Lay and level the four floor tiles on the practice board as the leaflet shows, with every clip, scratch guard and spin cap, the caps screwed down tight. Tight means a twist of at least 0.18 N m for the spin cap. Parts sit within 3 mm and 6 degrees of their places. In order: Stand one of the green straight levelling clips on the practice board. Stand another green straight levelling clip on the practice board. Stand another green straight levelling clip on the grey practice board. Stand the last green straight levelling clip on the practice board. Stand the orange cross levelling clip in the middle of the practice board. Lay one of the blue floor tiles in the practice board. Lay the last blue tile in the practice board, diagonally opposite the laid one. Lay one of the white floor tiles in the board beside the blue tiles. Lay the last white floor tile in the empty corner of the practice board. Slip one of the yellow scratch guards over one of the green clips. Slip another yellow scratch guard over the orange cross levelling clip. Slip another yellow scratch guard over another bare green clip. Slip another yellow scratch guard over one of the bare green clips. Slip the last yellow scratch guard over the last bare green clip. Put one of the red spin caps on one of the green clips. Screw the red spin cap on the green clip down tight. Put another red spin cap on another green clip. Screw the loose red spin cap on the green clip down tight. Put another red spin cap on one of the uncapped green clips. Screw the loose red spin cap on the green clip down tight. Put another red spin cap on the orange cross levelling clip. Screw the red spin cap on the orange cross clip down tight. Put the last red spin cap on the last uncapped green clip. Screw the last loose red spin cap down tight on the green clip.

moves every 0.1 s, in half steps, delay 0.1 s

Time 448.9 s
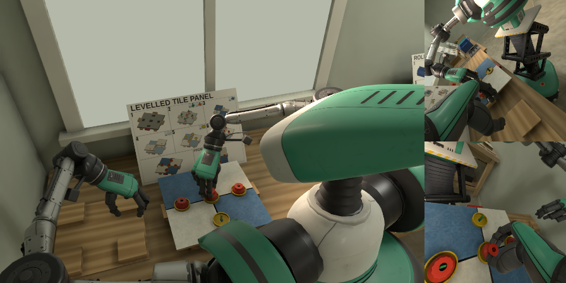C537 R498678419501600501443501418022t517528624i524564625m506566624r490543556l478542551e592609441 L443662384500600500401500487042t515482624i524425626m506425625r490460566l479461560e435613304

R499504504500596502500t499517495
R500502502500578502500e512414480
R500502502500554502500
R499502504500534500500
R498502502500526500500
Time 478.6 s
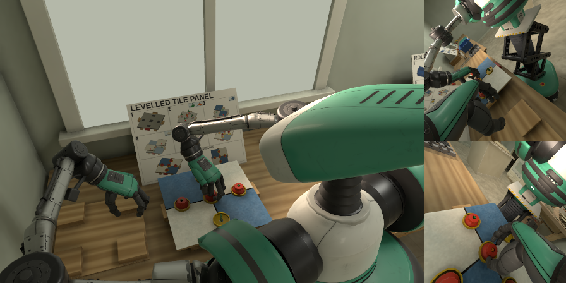C537 R499679419500600501575501434030t515524625i523569626m506570625r490540566l478539559e558617428 L443662384500600500401500487042t515482624i524425626m506425625r490460566l479461560e435613304

R500506500500506500500t500505500i500495500m500494500
R500504500500508500500t500499500i500495500m500494500
R500502500500510500500t500502500i500499500m500499500
R500502500500538500500t501509498i500497499m500497498r500500499l501500499
R500502500502578500500t502518495i499496498m499496497r500500497l501500497e551504531
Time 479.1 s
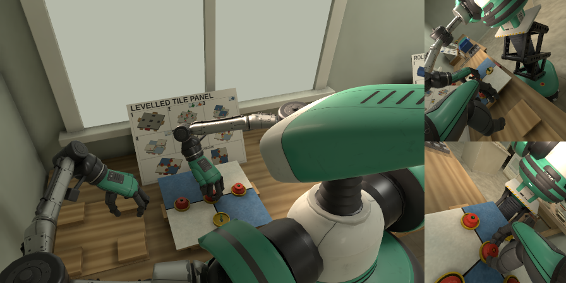C537 R499680419500600501569500428025t515525625i524564626m507566626r490540566l478539559e560619430 L443662384500600500401500487042t515482624i524425626m506425625r490460566l479461560e435613304

R500502502500602502500t502520494i499493498m499492497
R502502502500608502500i499493498r500500497e589498542
R500502500500610502500t502517495i499492498m500489497r500500497l501500498
R500502500500610500500l501500498e600488532
R500504502500610502500r500500497l500500498
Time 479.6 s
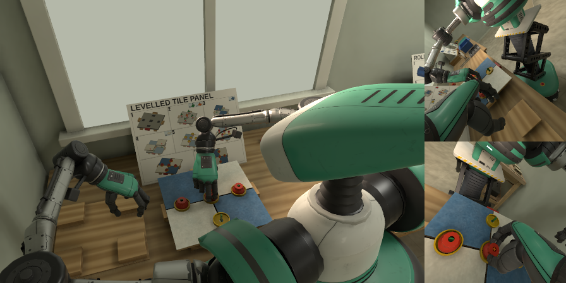C537 R499680419501600501484501401023t515528624i524564625m506567625r490540562l479539556e582618440 L443662384500600500401500487042t515482624i524425626m506425625r490460566l479461560e435613304

R500504502502610502500l500500498e589472516
R502504502502602502500r500501497l500500498
R502502502500590502500e545440499
R499502504500582500500r500501498l500501498
R499502504502572500500e501414484 Le500502500
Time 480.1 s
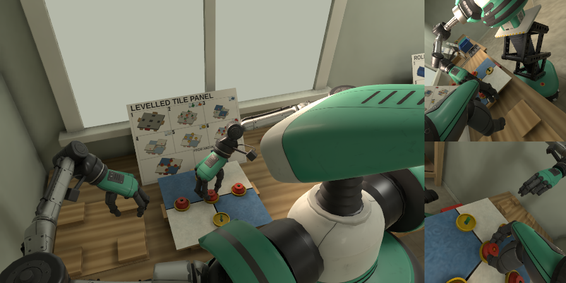C537 R499680419501600499413500451023t515528624i524564625m507567626r490541558l479539553e598605441 L443662384500600500401500487042t515482624i524425626m506425625r490460566l479461560e435613304

R500502502502562500500
R502502502500558500500m499490496r500501499l500501499e491448486
R502504502500560498500e500498500
R502504502500568498500t500516495l500501499e505542513
R502504502500578500500m500491497r499501499e497554514 Le500508500
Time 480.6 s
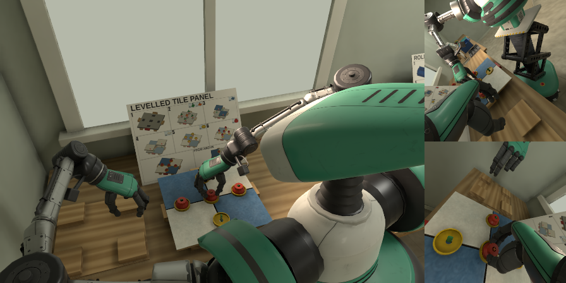C537 R499680419501600499400501506023t516528624i524564625m506567625r490542556l478541551e598598439 L443662383500600500401500487042t515482624i524425626m506425625r490460566l479461560e435613304

R501502504500588500500t501517495m500490497
R500502502500600500500
R500502502502608498500r500501500e416512491
R500502502500610498500m500491497 Le500494502
R500502502500610498500
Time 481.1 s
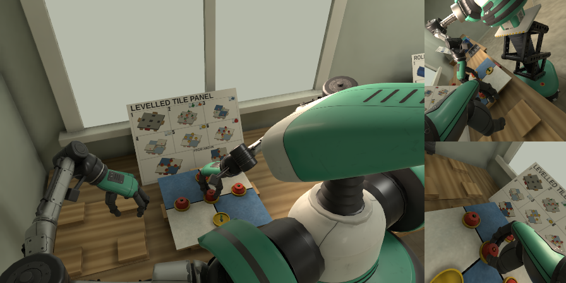C537 R499680419499600499439500579023t516527624i524564625m506566625r490543556l478542551e583604439 L443662383500600500401500487042t515482624i524425626m506425625r490460566l479461560e435614304

R502502500500610498500e406512471
R502502498500610498500e409516466
R502502498500608498500
R502502498498608500500e437530469
R502502498498610500500e442504464
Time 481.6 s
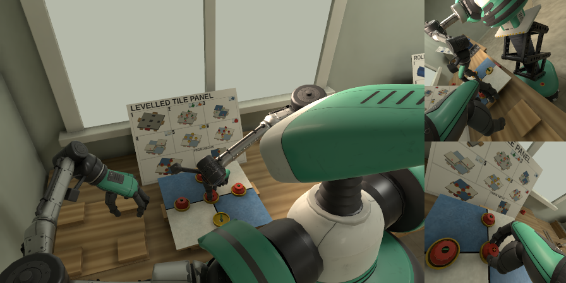C537 R499680419499600501532500595023t515527624i524563625m507566625r490543556l478542551e563610431 L443662384500600500401500487042t515482624i524425626m506425625r490460566l479461560e435613304

R502500498498586500500e454482466
R500500498498544498500
hold
hold
Rt503516496i499495498m499493497
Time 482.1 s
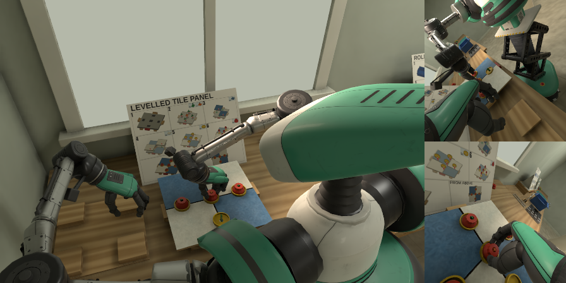C537 R499681419500600501573500568023t514527624i524563625m507566625r490543556l478542551e556608426 L443662384500600500401500487042t515482624i524425626m506425625r490460566l479461560e435613304

R500500498498498502500t501508498i499497499m500496498
R500500498500494502500t499500500i500499500m501500500
R500496500500484500500t499499500i500501500m500501500
R500492500500472500500t499498500i500501500m500502500
R500492500500448500500t500498500i500502500m500503500e522472511
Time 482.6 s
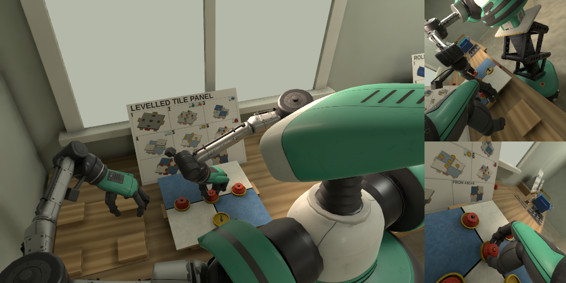C537 R499680419500600500567500574026t514525625i524565625m507567625r490543556l478542551e558606427 L443662384500600500401500487042t515482624i524425626m506425625r490460566l479461560e435613304

R500494502500418500500t500498500i500503500m500503500e537464518
R500496502500396500500t500496500i500506500m500504500r500498503l500499503
R502498500500390500500r500497504e571462531
R502498500500388500500t501498500i500504500r500498507l501498506
R500498500500388500500l501499503e590476530
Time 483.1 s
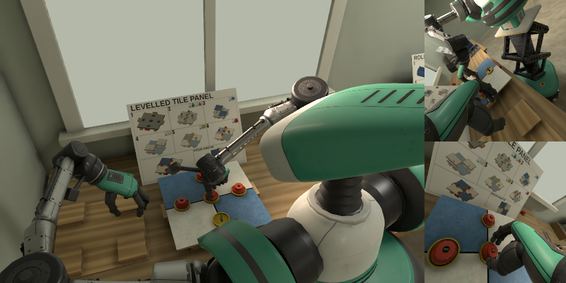C537 R499679419500600500492500600035t514521624i524571625m507572625r490541559l478541553e572598433 L443662384500600500401500487042t515482624i524425626m506425625r490460566l479461560e435613304

R500498500500388500500r500500504
R500498500498388500500r500500502l500500502e597496523
R500498500498390500500r500500502e589494516
R500500500498394500500r500500502
R500500500500402502500l500500502e538476495
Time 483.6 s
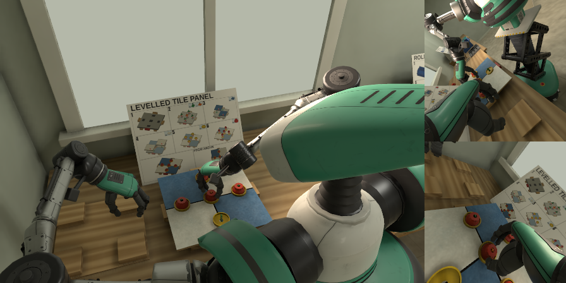C537 R499679419502600500411502546036t515521625i524572625m507572625r490540565l478539558e594595438 L443662384500600500401500487042t515482624i524425626m506425625r490460566l479461560e435613304

R500500502498420502500
R497496504498436502500l501500501e514498501
R497498504498442502500e520542514
R500500502500438500500e522584523 Le500496500
R502502500500432500500e518610524
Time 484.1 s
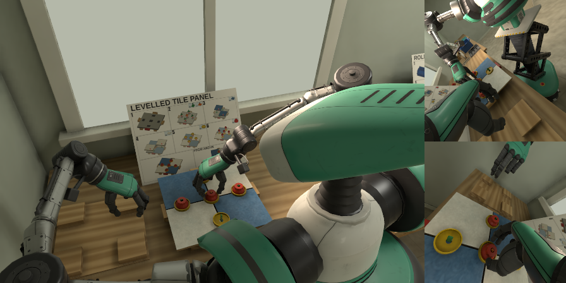C537 R499679419501600500402501481036t515521625i524572625m507572625r490540566l479539559e599601440 L443662383500600500401500487042t515482624i524425626m506425625r490460566l479461560e435614304

R500496502498426502500e501606515
R502506498498416500500
R500500498500400500500
R500498498500390500500
R500500498500388500500
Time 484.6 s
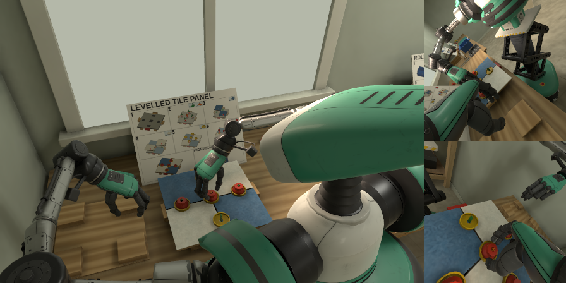C537 R499679419501600500443501418036t515521625i524572625m507572625r490540566l479539559e590620441 L443662384500600500401500487042t515482624i524425626m506425625r490460566l479461560e435613304

R500500498500386500500e395512473
R500500498500386498500e393494464
R498498498502412498500
R498500500502454498500
hold
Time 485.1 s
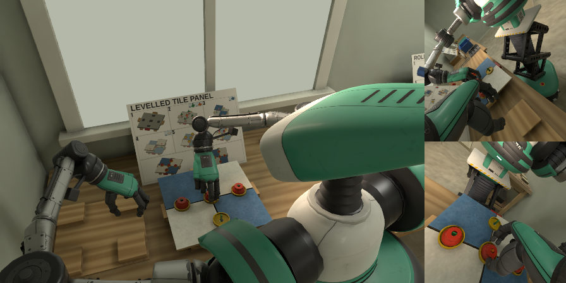C537 R499679418500600499528500404036t515521625i524572625m507572625r490540566l479539559e569622435 L443662384500600500401500487042t515482624i524425626m506425625r490460566l479461560e435613304

hold
hold
hold
R500504498502502498500t500503500i500497500m500498500
R500506498502504500500t500506500i500495500m500495500e502494502
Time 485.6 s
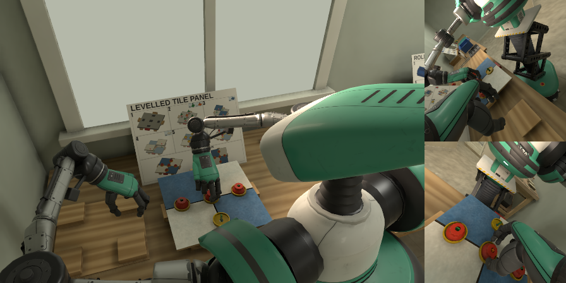C537 R499679419500600500530500405036t515521625i524572625m507572625r490540566l479539559e569622434 L443662384500600500401500487042t515482624i524425626m506425625r490460566l479461560e435613304

R500508500500506500500i500495500
R502506500500508500500t500505500i500495500m500495500
R502504500500508500500t500499500i500495500m500495500
R500502500500514500500t500499500i500495500m500495500
R500502500500536500500t501506498i499498499m500498499
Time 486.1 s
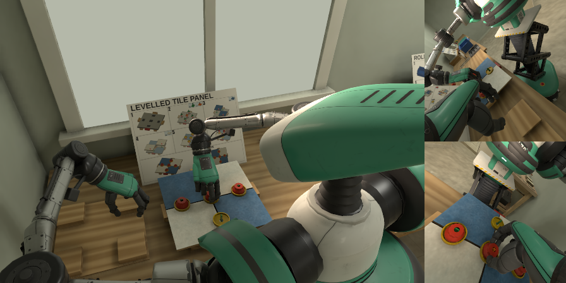C537 R499680419500600501524501403026t515524625i524565626m507566625r490540566l479539559e571621435 L443662384500600500401500487042t515482624i524425626m506425625r490460566l479461560e435613304

R500502500500558500500t501513497i499496498m499497498r500500498l500500499
R502500502500570500500t502514497m499496498r500500497l500500497e563496523
R502500502500572502500i499495499m499494498
R500500500500572502500t503513498i499494499m500493498r500500497l500500498
R500500500500568500500t503514497i499492498m500492497r500500497l500501498e561488512
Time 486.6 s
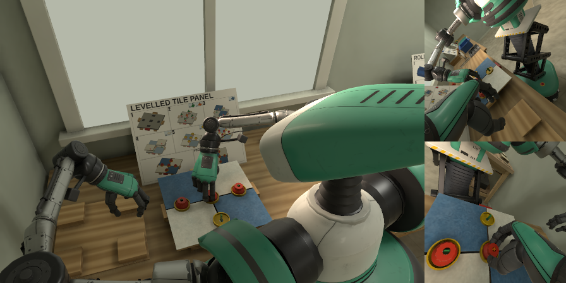C537 R499680419501600500470500404024t514527624i524565625m506567625r490540563l479540557e586621440 L443662384500600500401500487042t515482624i524425626m506425625r490460566l479461560e435613304

R500500500500544500500t503515496m500492497
Rt503517496m500491497r500501498l500501498
hold
Rt504519495i498491497r500501498
R502502500500504500500
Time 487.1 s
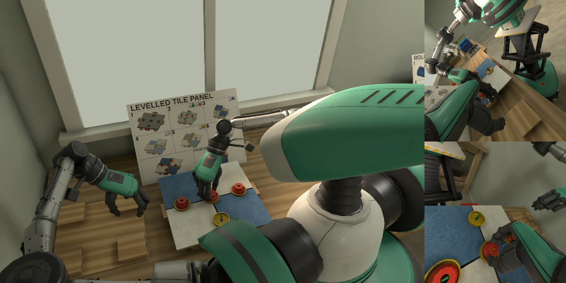C537 R499680419501600500447500415023t513527624i524564625m507566625r490541560l478541554e590619441 L443662384500600500401500487042t515482624i524425626m506425625r490460566l479461560e435613304

R502502500500516500500t504521494i498490497m499490497r500501498l500500499
R502500500500530500500t504522493i499489497m499489496
R500502500502546500500t505523493l500500498
R500502502502560498500t505524492i498488496m500488495r500501499e534468503
R502502502500568500500
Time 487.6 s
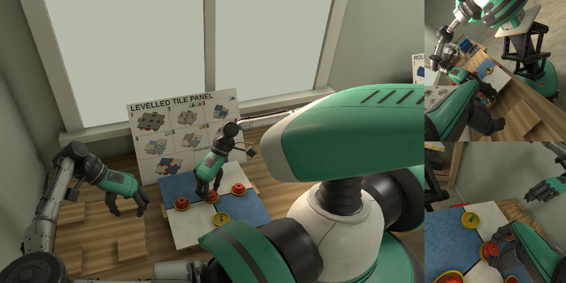C537 R499680419501600500423501436022t514527624i524564625m506565625r490542558l478541552e597616442 L443662384500600500401500487042t515482624i524425626m506425625r490460566l479461560e435613304

R502500500500564500500t505526491i498487495r500501499l501501499
R502500500500540500500
R500500500500516500500
hold
hold
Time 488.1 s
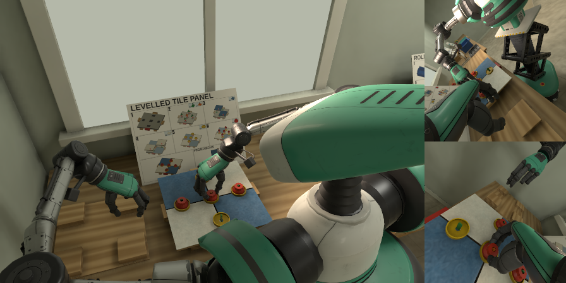C537 R499680419500600499407500462022t513527624i524563625m507565625r490543557l479542551e601611442 L443662384500600500401500487042t515482624i524425626m506425625r490460566l479461560e435613304

R500500500500514498500e500478498
R500500500500530498500
R500500500500546500500
R502500502502558500500
R502502502500562498500t507527491m499487495r499500499
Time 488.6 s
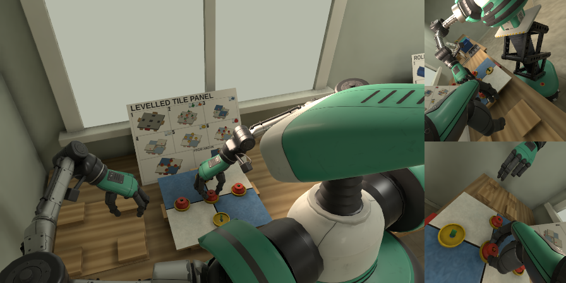C537 R499680419500600500400500491022t513528624i525563625m507566625r490543557l479542551e601604441 L443662384500600500401500487042t515482624i524425626m506425625r490460566l479461560e435613304

R500502502500560498500
R500500502500540500500
hold
Rt511527490i497488496
hold
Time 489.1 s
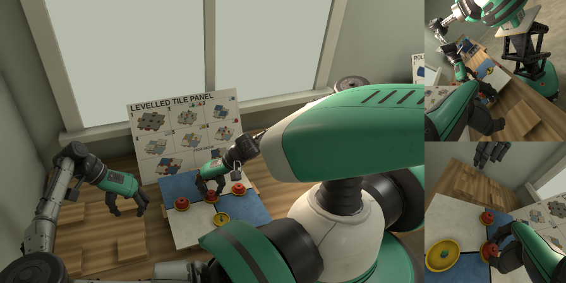C537 R499680419500600499402500519022t511528624i525563625m507566625r489543556l479542551e599604441 L443662384500600500401500487042t515482624i524425626m506425625r490460566l479461560e435613304

R500500502500504498500
R500500502500516498500
R500500502498530498500
R500500502498536500500
R499500504500534500500
R501500504500522500500
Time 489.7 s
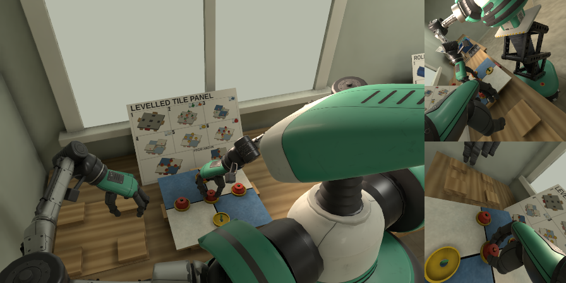C537 R499680418499600499407500537021t514528624i524562625m507566625r489543556l479542551e597605441 L443662383500600500401500487042t515482624i524425626m506425625r490460566l479461560e435613304

R501500504500510498500
hold
hold
R501502504500516500500
R501502504500530500500
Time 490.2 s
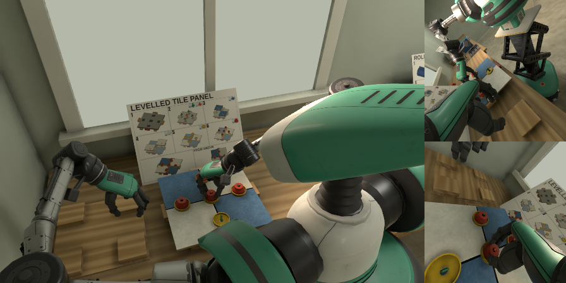C537 R499680418500600499410500543021t514528624i524562625m507566625r489543556l479542551e596606441 L443662383500600500401500487042t515482624i524425626m506425625r490460566l479461560e435613304

R501502504500528498500t510526490e478496498
R501502504498516498500
R501502504498508498500
hold
hold
